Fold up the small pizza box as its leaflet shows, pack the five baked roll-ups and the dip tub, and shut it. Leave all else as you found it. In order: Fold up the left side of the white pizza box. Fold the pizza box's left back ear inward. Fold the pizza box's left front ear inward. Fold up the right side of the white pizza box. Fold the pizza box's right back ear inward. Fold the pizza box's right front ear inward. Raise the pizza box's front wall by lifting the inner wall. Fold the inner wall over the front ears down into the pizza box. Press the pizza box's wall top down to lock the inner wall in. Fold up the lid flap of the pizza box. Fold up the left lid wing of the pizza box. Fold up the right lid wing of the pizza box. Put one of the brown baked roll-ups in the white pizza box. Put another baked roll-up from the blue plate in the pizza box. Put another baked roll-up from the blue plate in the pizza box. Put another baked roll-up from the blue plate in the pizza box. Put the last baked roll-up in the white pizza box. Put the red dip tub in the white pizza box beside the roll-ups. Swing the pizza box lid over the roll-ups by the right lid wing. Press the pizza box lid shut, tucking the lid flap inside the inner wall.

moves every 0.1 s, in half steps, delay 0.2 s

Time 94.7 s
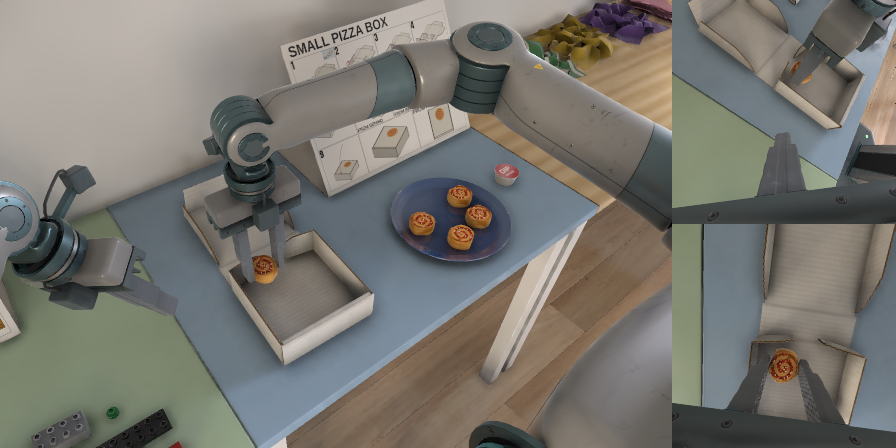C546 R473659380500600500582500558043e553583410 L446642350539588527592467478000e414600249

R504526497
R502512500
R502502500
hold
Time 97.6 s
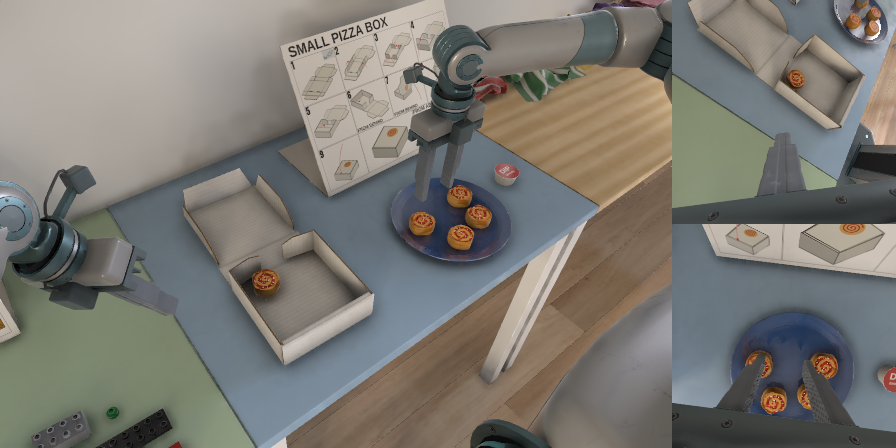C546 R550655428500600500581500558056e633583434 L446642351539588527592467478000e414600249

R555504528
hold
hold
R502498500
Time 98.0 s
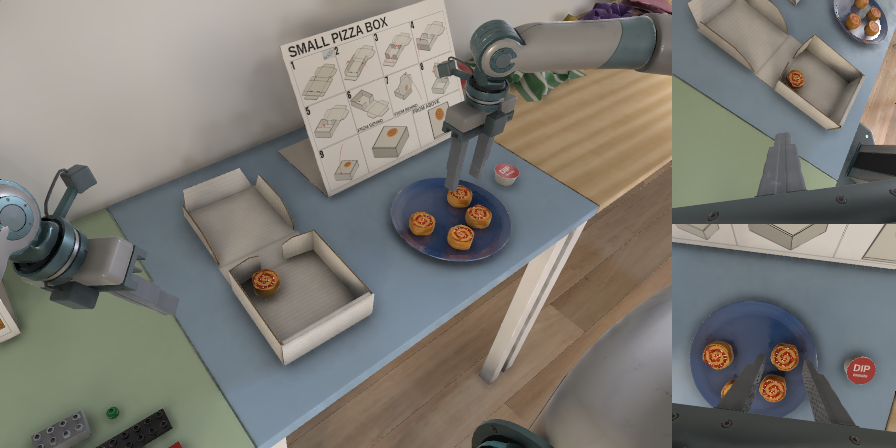C546 R564656436500600500581501558056e649586431 L446642351538588527592467478000e414600249

hold
R502502498500500500504
R502520498500502500500e492502501
R501540496
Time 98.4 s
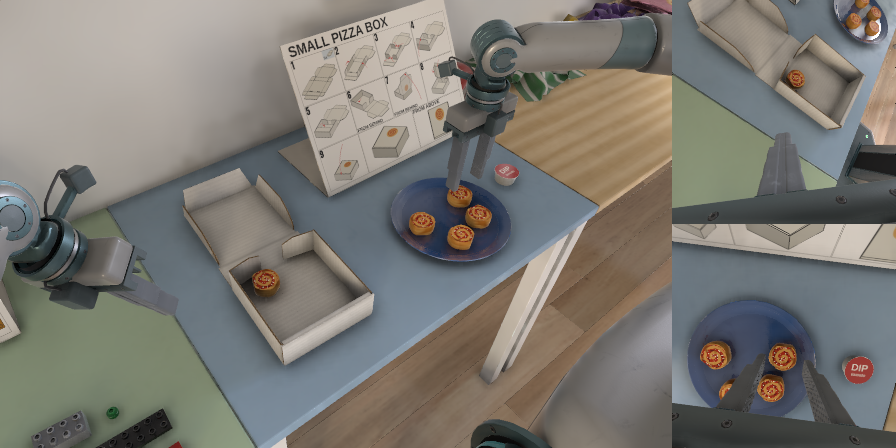C546 R564656436500600500581500558056e649586431 L446642351539588527592467478000e414600249

R502546498502502500500
R500542498
R500530500
R500518500
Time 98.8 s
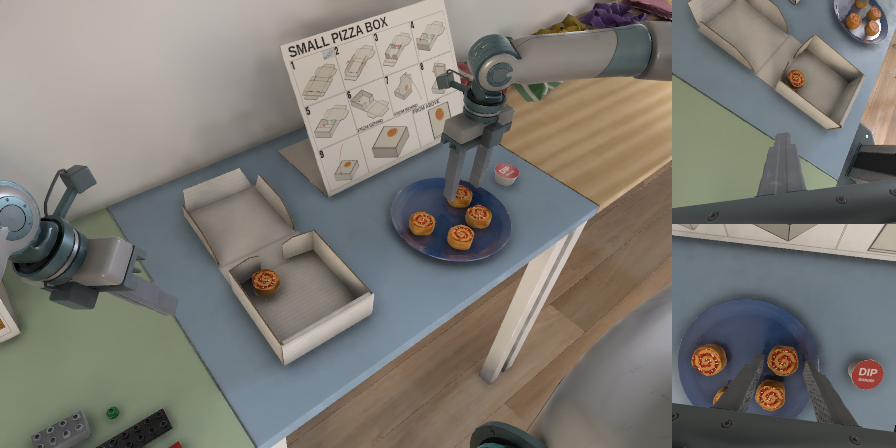C546 R564663436501600500582499557060e649587431 L446642351538588527592467478000e414601249

R502508498
R502502498
hold
hold
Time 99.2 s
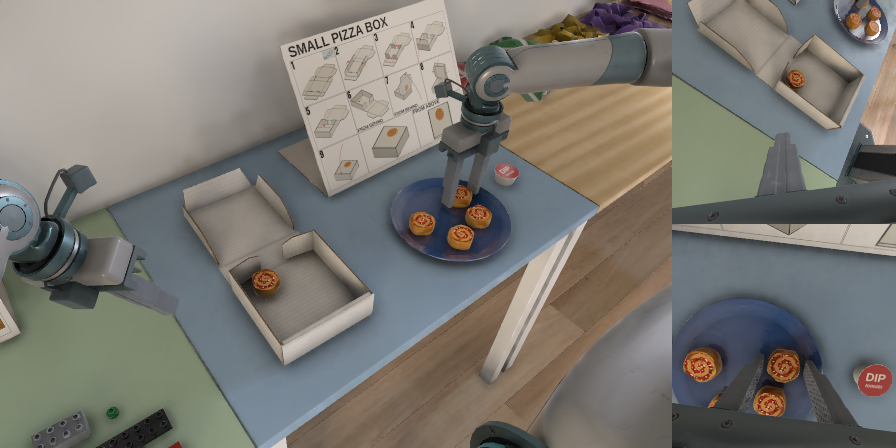C546 R564667436500600500582499557060e648589431 L446642351538588527592467478000e414601249

R502498500500500500497
hold
R502498500500500500497
hold
R502498500500500500497
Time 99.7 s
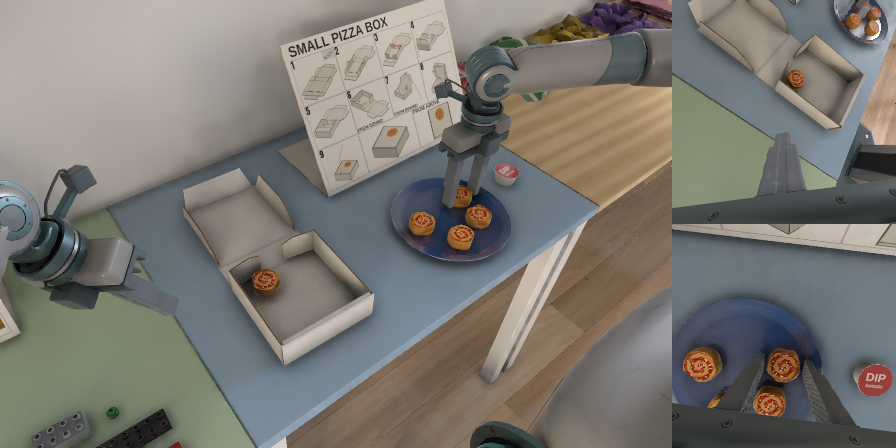C546 R564667436500600500582499557054e649590431 L446642351539588527592467478000e414601249

hold
R502498498500500500497
hold
R500498498500500500497
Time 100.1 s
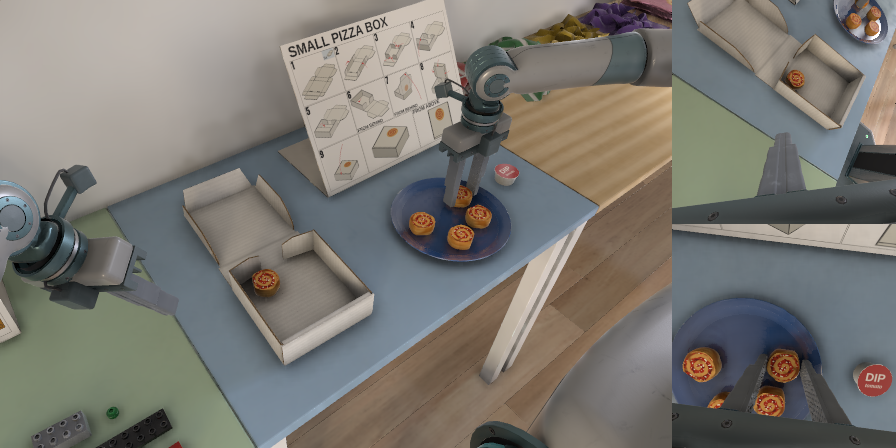C546 R564667436501600500582499557048e649590431 L446642351539588527592467478000e414601249

hold
hold
hold
hold
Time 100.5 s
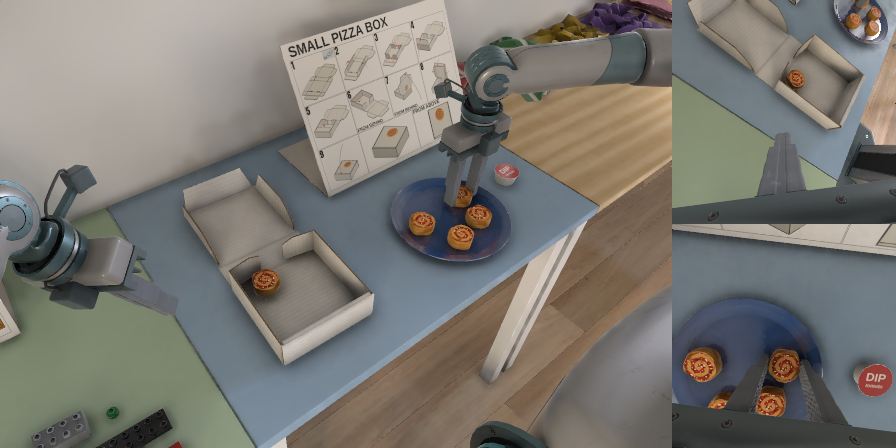C546 R564667436501600500582499557046e648590431 L446642351539588527592467478000e414601249

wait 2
R502498500500500502497
R502498500500500502496
R502496500500500500509
R502478498500500500497
R499456496
R483438484
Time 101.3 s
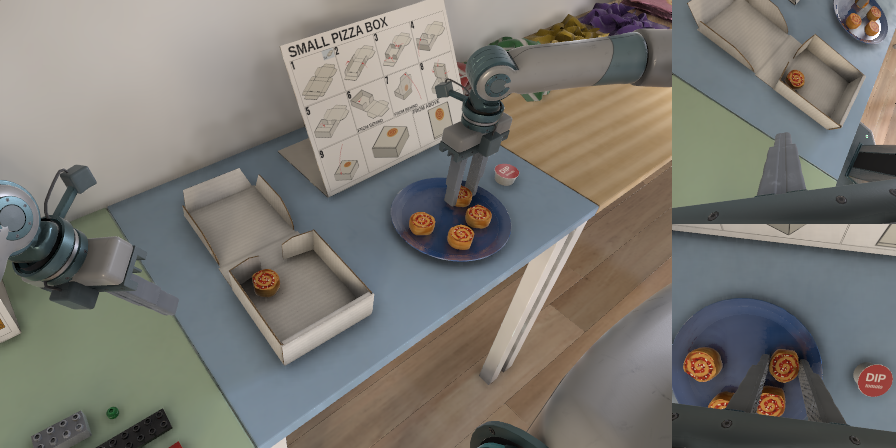C546 R564666436500600500582500557044e649590431 L446642351538588527592467478000e414601249

R464432467500500500496
R437448447500500500509
R418470432500500500497e409474515
R408486422500500498496e395480515
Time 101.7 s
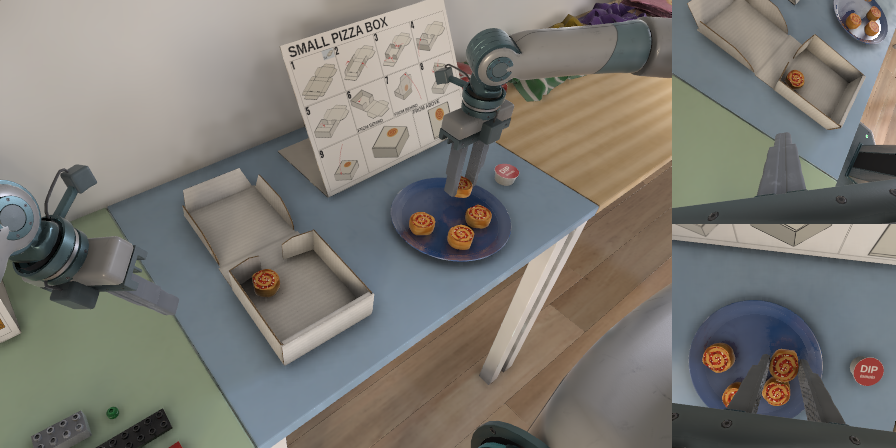C546 R561657433500600500582500557042e646586431 L446642351538588527592467478000e414601249

R404490418500500500509e386482510
R404492418e383488505
R404492418498500502497e387492500
R404490418e381490493
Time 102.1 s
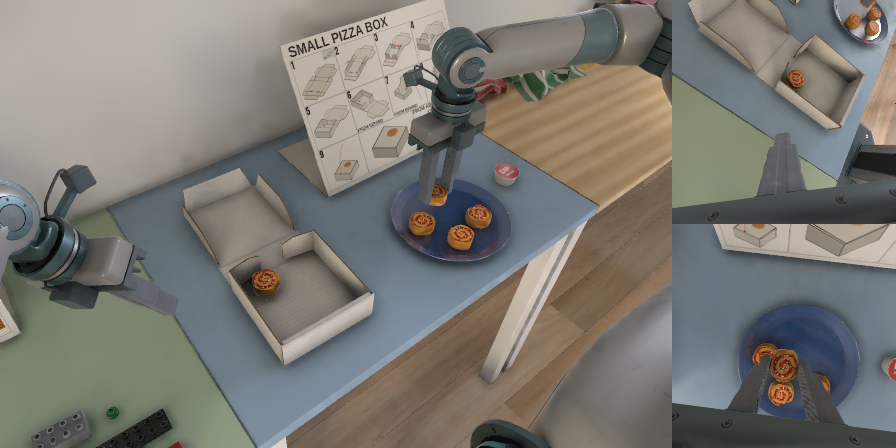C546 R545653420501600501582499557041e629581434 L446642351539588527592467478000e414600249

R404490418
R404490420500500502509
R404492420
R404496420500500500497
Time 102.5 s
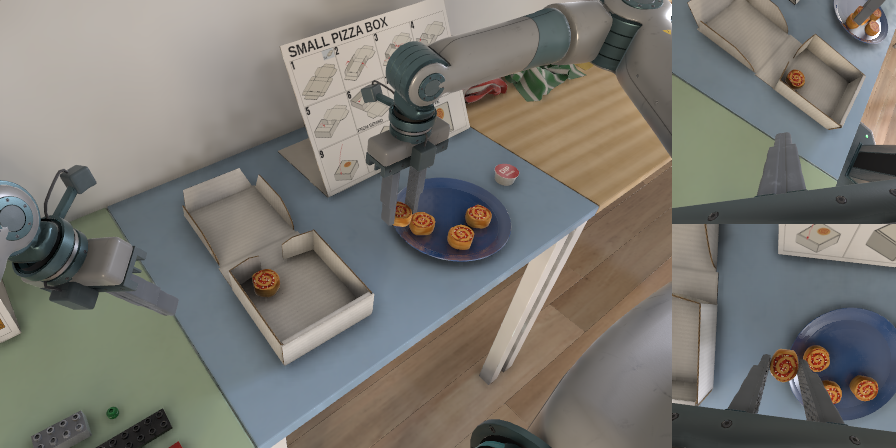C546 R528652406501600500582499557041e608579433 L446642351538588527592467478000e414600249

R402498423500500500509e385496464
R401500425e383498456
R401502425e389498451
R401504425
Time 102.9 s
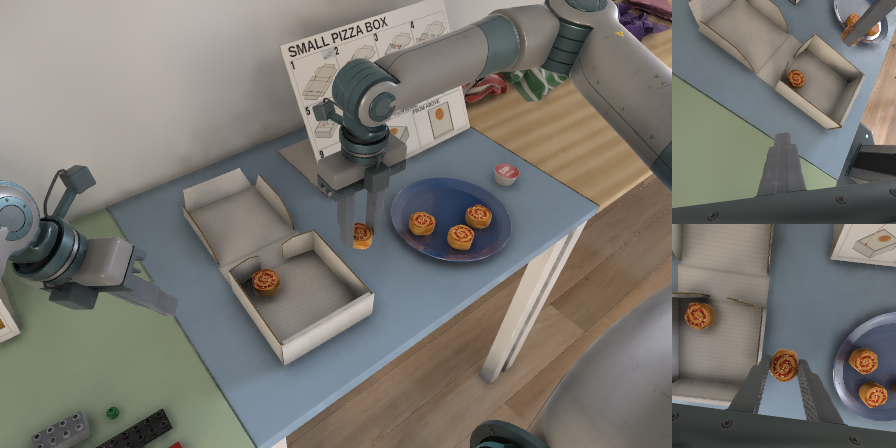C546 R510651391501600500582499557041e585578428 L446642351538588527592467478000e414600249

R401506427
R408506434
R422504444
R450500464
